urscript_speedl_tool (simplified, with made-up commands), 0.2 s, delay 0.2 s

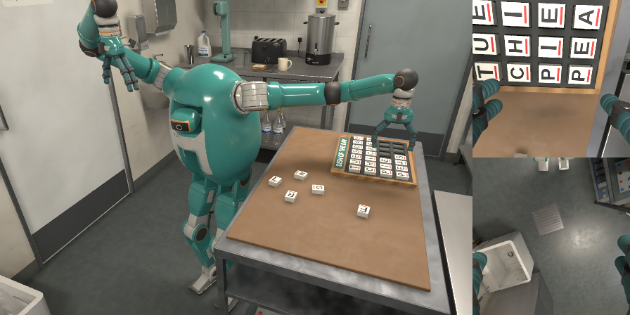R -393 291 1092, 0 100 0, 78 0 -62, 126, tips 0 -75 146, 12 74 147, -12 74 147. L 544 532 1075, 0 100 -1, 93 -1 -36, 100, tips 0 59 145, 12 -58 146, -12 -58 147. Base. Camera 679, -1 47 88, 100 2 0

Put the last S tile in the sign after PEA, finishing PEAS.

right: speedl(in_tool([0.000, 0.000, 0.000, 0.00, 0.00, 0.00]), a=5)
right: rq_move(0)
right: set_thumb([0.000, 0.000, 0.000])
right: set_index([0.000, 0.000, 0.000])
right: set_middle([0.000, 0.000, 0.000])
left: speedl(in_tool([-0.195, -0.077, 0.002, 0.06, 0.03, 0.00]), a=5)
left: rq_move(52)
left: set_thumb([0.000, 0.000, 0.000])
left: set_index([0.000, 0.000, 0.000])
left: set_middle([0.000, 0.000, 0.000])
set_base([0.000, 0.000, 0.00])
